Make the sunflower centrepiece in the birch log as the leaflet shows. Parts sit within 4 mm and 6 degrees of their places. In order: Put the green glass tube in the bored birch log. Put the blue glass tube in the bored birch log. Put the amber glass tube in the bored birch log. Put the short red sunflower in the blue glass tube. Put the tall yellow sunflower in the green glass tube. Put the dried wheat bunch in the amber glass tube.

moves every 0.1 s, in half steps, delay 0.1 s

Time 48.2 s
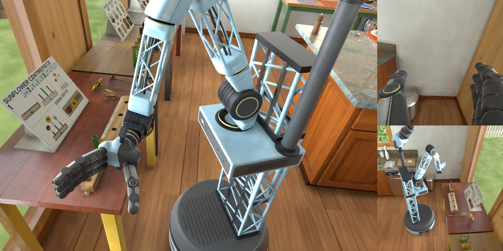C539 R454636344479507402403487520152t500408676i530590678m500590678r470590678e502524441

hold
B500500504
B498500513
B497500527
R503498497 B495500540
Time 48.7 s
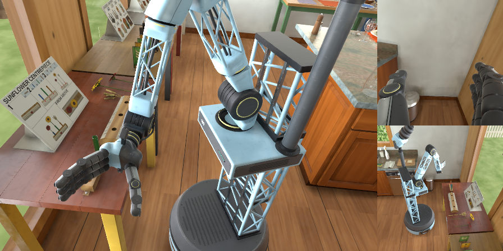C539 R459636340483507402402487516152t500408676i530590678m500590678r470590678e504524439

R503500497 B494500552
B492500562
R503500500 B491499570
B491499574
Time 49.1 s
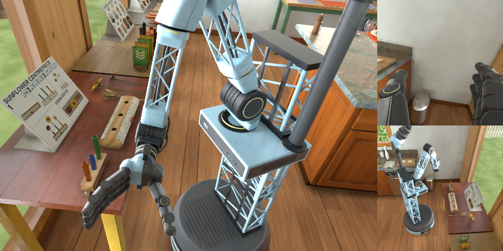C539 R480636326497507400401487502152t500408676i530590678m500590678r470590678e509524431

B491499576
R500500500 B491499575
B491499571
B492500565
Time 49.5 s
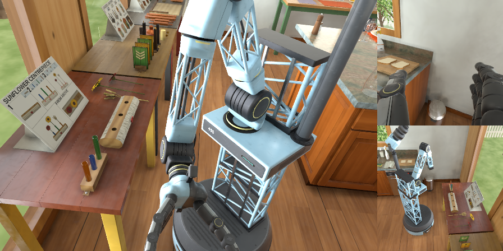C539 R519636310520507402403487479152t500408676i530590678m500590678r470590678e524524418

B493500556
B494500546
R498498501 B495500533
R496498501 B497500519
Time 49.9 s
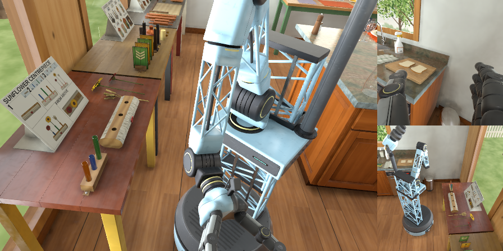C539 R541636305532507406406487467152t500408676i530590678m500590678r470590678e532524413

B497500507
R496502501 B490500500
R498500501 B477500499
B464500499
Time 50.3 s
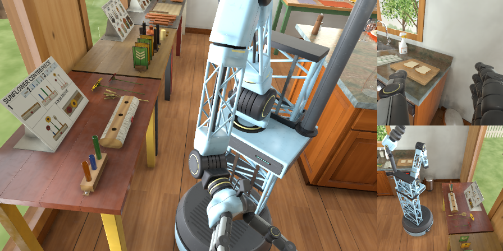C539 R545636306534507406407487465152t500408676i530590678m500590678r470590678e535524414

B452500500
B443500499
B436500500
B433500500
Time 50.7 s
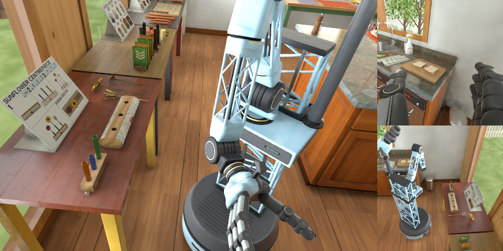C539 R559636322534507406407487465152t500408676i530590678m500590678r470590678e547524427

B432500500
B434500500
B438500500
B446500500
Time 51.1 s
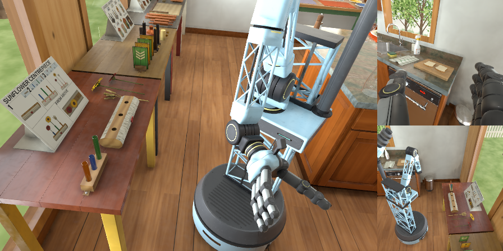C539 R577636342534507406407487465152t500408676i530590678m500590678r470590678e565524447

B457500500
B469500500
B483500500
hold
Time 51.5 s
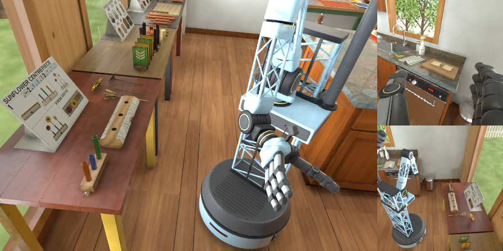C539 R588635355534507406407486466152t500408676i530590678m500590678r470590678e578524462

hold
hold
hold
hold
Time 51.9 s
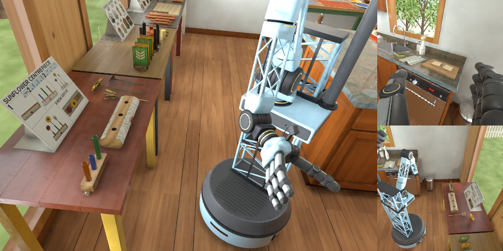C539 R588636354534507406407487465152t500408676i530590678m500590678r470590678e578524462

hold
R486496509507500499500t500503500i500497500m500497500r500497500
R474492519515502496500t500507500i500493500m500493500r500493500
R456486532525504495500t500509500i500491500m500491500r500491500
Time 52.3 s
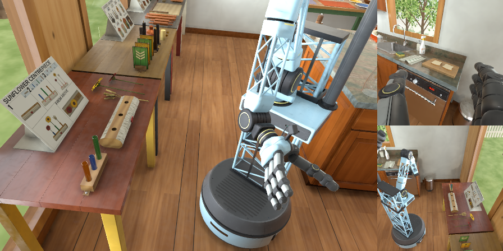C539 R586635355534510406407488465152t500410676i530588678m500588678r470588678e579523463

R446486538532506494500t500510499i500490499m500490499r500490499
R434484546537512495500t500509499i500490499m500490499r500490499
R426484552540518495500t500508500i500490500m500490500r500490500
R425484553540522498500t500507500i500490500m500490500r500490500
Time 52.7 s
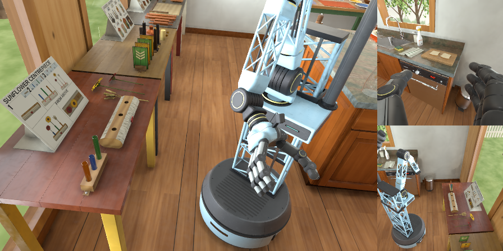C539 R572633365528532409404502471127t500422676i530573678m500573678r470573678e590514481

R423488552538526499500t500507500i500489500m500489500r500489500
R423492552537530500500t500507500i500489500m500489500r500489500
R426494552534532500500t500508499i500489500m500489500r500489500
R426494552531534500500t500508499i500489500m500489500r500489500
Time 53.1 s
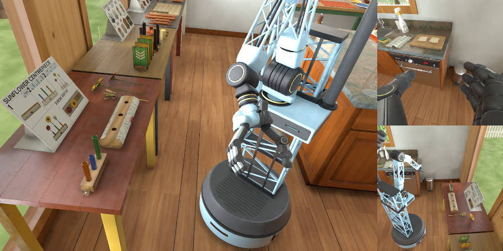C539 R556631375511553416401507492106t500431676i530560678m500560678r470560678e601510494

R425498551530538501500t500509500i500489500m500489500r500489500
R425502551525540502500t500509500i500489500m500489500r500488500
R428504551522540505500t500510500i500488500m500488500r500488500
R428508551519540504500t500510500i500488500m500488500r500488500
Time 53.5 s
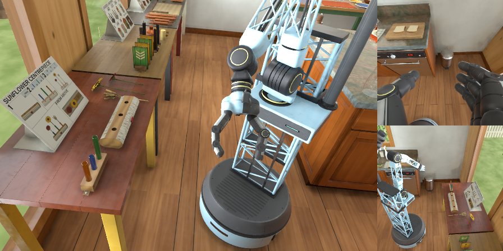C539 R541632386490567427402506519083t500440676i530546678m500546678r470546678e608509501

R426510549517540504500t500510500i500488500m500488500r500489500
R425514551514540504500t500510500i500488500m500488500r500489500
R425518551512540505500t500511500i500495500m500495500r500495500
R426522549511540507500t500511500i500495500m500495500r500495500
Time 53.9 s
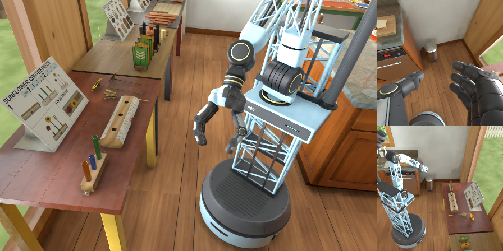C539 R527634395472573437410501543060t500450676i530534678m500534678r470534678e609509502

R426524549508540506500t500512500i500496500m500496500r500496500
R428526551507538505500t500512500
R426528552505536506500t500503500
R428530548502534506500t500512497i500493499m500493499r500493499
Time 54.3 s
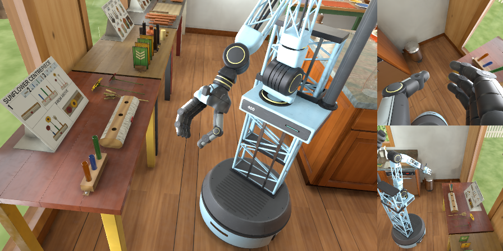C539 R509638407452574453426495567043t500464676i530530678m500530678r470530678e605510499

R429532547502532506500t500502500i500500501m500500501r500499500
R428534548500532506500t500503500i500499500m500499500r500499500
R428538551497530505500t500500501i500503500m500503500r500503500
R426540549497530505500
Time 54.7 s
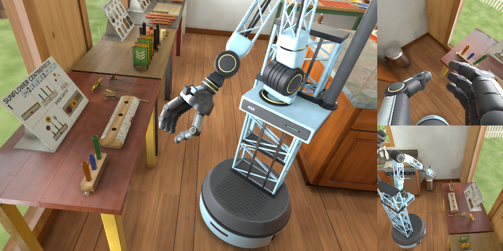C539 R495643416442572463441493580037t500467676i530528678m500528678r470528678e599510496

R425542551497528505500
R423544552495528504500
R423546555494526502500
R423548552494526502500
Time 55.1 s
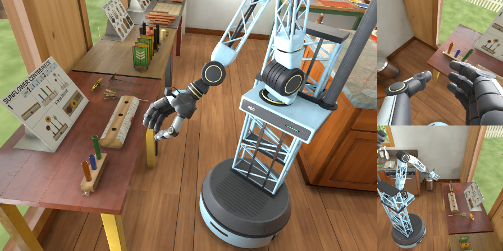C539 R477653428433570474460496591038t500468676i530529678m500529678r470530678e582515491

R426548552497524503500
R423552552497524503500e424530481
R423552552496522501500e422534485
R429552549496518501500e424534491
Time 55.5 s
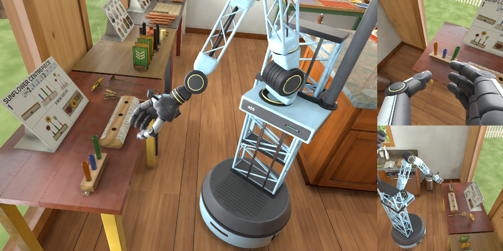C539 R464662437429568482474498596038t500468676i530529678m500529678r470530678e570519488

R434548546496516501500
R447540537497512500500
R461530525500508500500
R479516515500506500500
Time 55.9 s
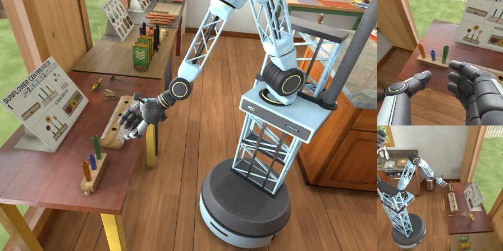C539 R450671446428568488484500599038t500468676i530529678m500529678r470530678e554526487

hold
hold
hold
hold
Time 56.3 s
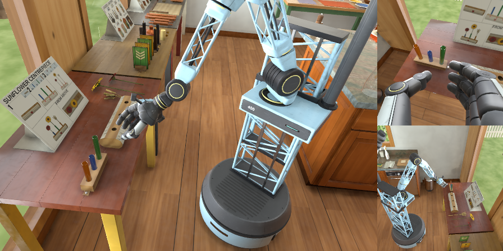C539 R449672447428568489486500599038t500468676i530529678m500529678r470530678e553527486

hold
R479518500t500503500i500498500m500498500r500498500
R458534496i500499500m500499500r500499500
R442546497t500512497i500494499m500494499r500495499
R444544495t500502500i500498500m500498500r500498500
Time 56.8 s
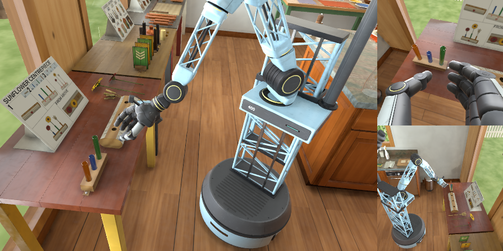C539 R445675446428568489486500599035t500470676i530528678m500528678r470529678e549530486

R445542497t500505499i500498500m500498500r500498500
R445544497t500497501r500499501
R443544498
R446542496501498502500
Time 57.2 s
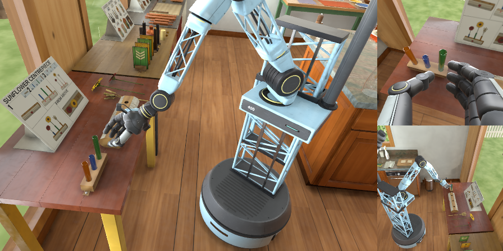C539 R433684445428568489486500599028t500475675i530526678m500526678r470526678e537539484

R451542494
R456540495
R463532497
R471526496
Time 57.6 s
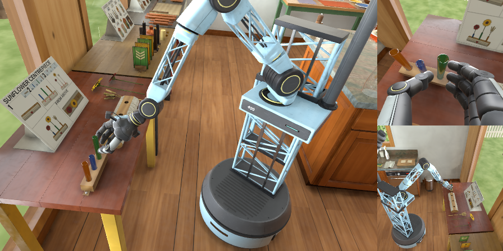C539 R422694444428568489485499599030t500473675i530526678m500526678r470526678e526549482

R485516497
R494506500
hold
hold
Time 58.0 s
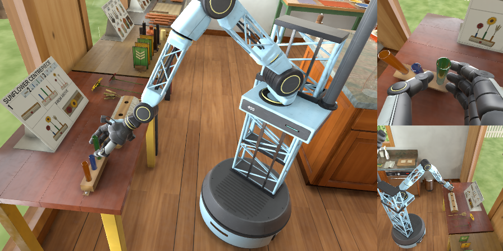C539 R419697444428568489485499599030t500472675i530526678m500526678r470526678e524552482

hold
Rt500503500i500498500m500498500r500496500
Rt500504500i500496500m500496500r500495500
Rr500495500
Rt500504501i500496501m500496501r500495500
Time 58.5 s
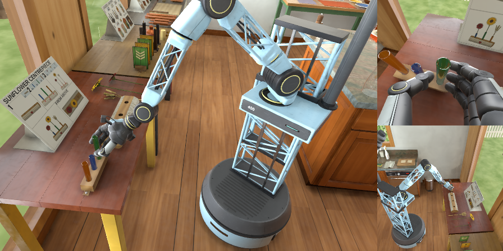C539 R419697444428568489485499599026t500474675i530524678m500524678r470523678e524552482

Rt500504501i500496501m500496501r500496500
Rt500504500i500495500m500495500
Ri500498499m500498499
Rt500504498i500499499m500498499r500498499
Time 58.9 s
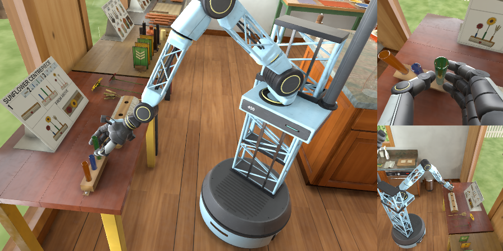C539 R419697444428568489485499599019t500478676i530519678m500520679r470518678e524552482

R500488500
R500468500t500504499i500499500m500496499r500497500
R501444502r500498500
R501426504
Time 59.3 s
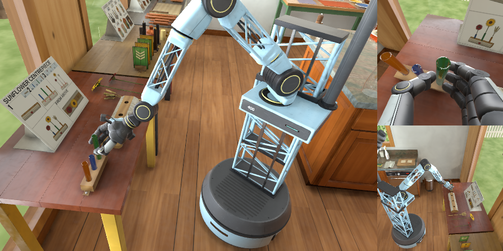C539 R419693444428568489485500599018t500480675i530518678m500521679r470516678e527548482

R502424524
R501434557500500497500i500499500m500495499
R501458591
R499478611500500494500
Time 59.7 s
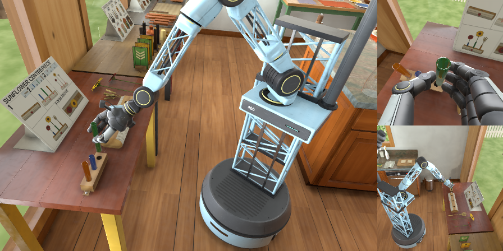C539 R419679451428569489485500599018t500480676i530517678m500521679r470515678e535539489

R500494618500500494500
R501498619500500494500
R503498618
R503496615499500496500
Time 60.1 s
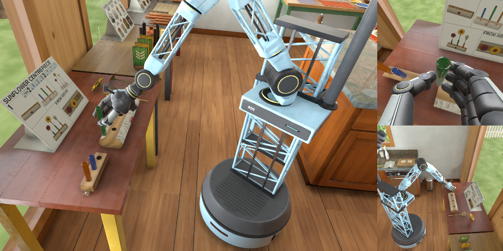C539 R419678475430571490485500599018t500480676i530517678m500521679r470515678e536537507

R502496614499500496500
R501498612500500494500
R501498604
R501498588500500497500
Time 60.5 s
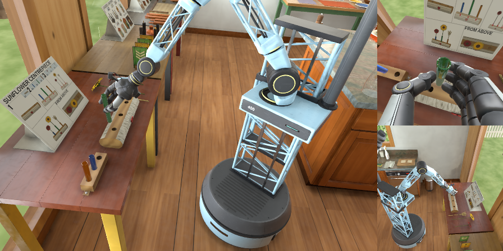C539 R419677495432573490485500599018t500480676i530516678m500521679r470515678e537536521

R503498571500500497500
R501498551
R502498533
R500500518
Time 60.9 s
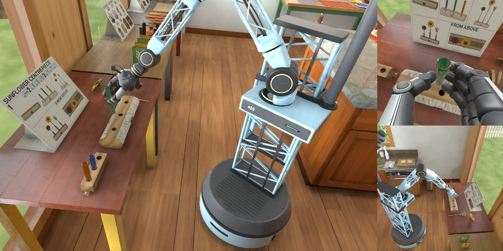C539 R420677510434574490485500599018t500480676i530516678m500521679r470515678e540537533

R499500508
R500500503
hold
hold
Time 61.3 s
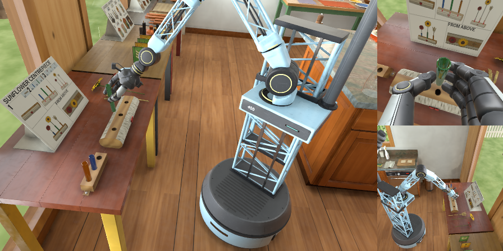C539 R419677513434574490485500599018t500480676i530516678m500521679r470515678e540537535

hold
hold
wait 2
R507502499m500494498r500499500
R517504499
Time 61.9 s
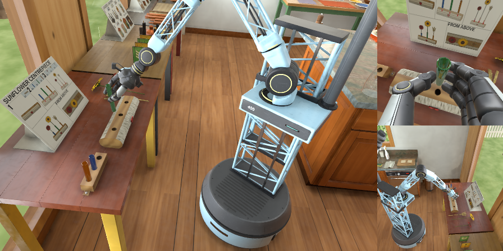C539 R419677513434574490485500599018t500480676i530516678m500521679r470515678e540537535

R527506501
R530508501
R527510501
R523512499
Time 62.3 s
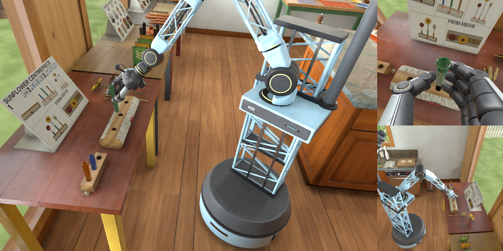C539 R425678513434574490485500599018t500480676i530516678m500520679r470514678e542536537

R514514501
R508518501
R503520500
R500518500
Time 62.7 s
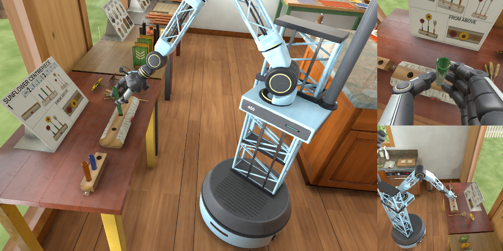C539 R427681513433574490485500599018t500480676i530516678m500520679r470514678e541537538

R500516500
R500512500
R500508500
hold
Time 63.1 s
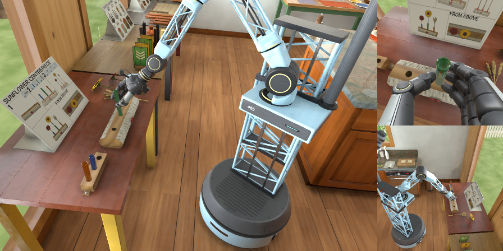C539 R427684513434574490485500599018t500480676i530516678m500520679r470514678e539539539

hold
hold
R504512499500500506500
R509522498498500510500
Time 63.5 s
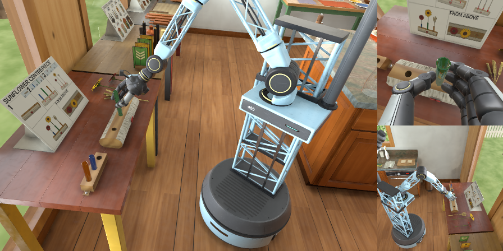C539 R427685513434574490485500599018t500480676i530516678m500520679r470514678e539539539

R512532498498500510500
R509530498499500508500
R505528496
R502522499
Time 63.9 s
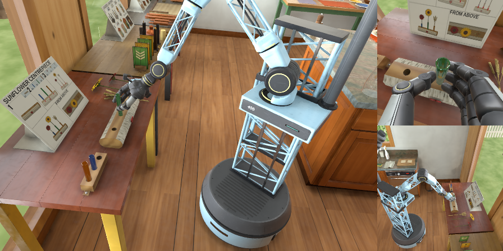C539 R429690513429570490485500599018t500480676i530516678m500520679r470514678e536544545

R502516499
R502510499
hold
hold
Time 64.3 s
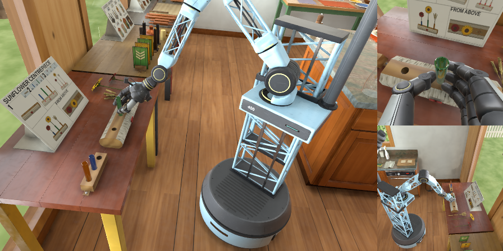C539 R429693513428569490485500599017t500480676i530516678m500520679r470514678e534546546

Rt500501500m500497499
Rt500501500m500500501
Rt500499500i500501500m500501500r500501500
hold
R500500500t500498500i500502500m500501499r500502500
Rt500498500i500502500r500502500
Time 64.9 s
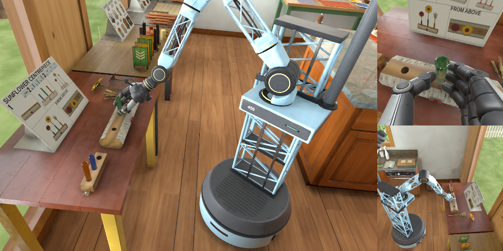C539 R429694513429569490485500599020t500479676i530517678m500522679r470515678e533547546

Rt500495500i500505500m500505500r500506500
Rt500495500i500506500r500509500
Rm500503500
Rm500499500
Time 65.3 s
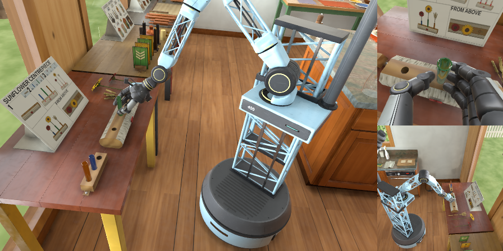C539 R429694513429569490485500599028t500475676i530521678m500526679r470520678e533547546

Ri500502501
hold
Ri500501500
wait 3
R521480503t500497499i500503500m500503499r500503500
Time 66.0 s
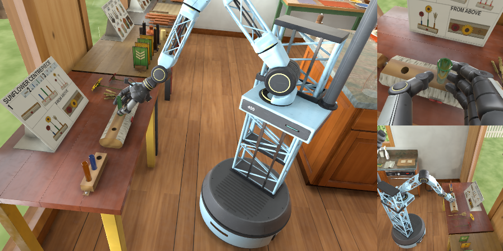C539 R429694513429569490485500599029t500473676i530525678m500525679r470525678e533547546

R545458504t500495499i500505500m500505499r500505500
R570444496t500496500
R581452481m500503500
R584472457
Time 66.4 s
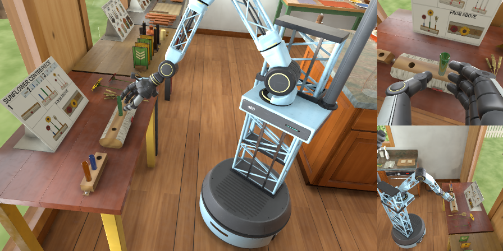C539 R439686513428569490486500599037t500469676i530529678m500529678r470529678e541540545

R583490435500498500500t500499500
R575502415
R563504407500498500500
R547504397
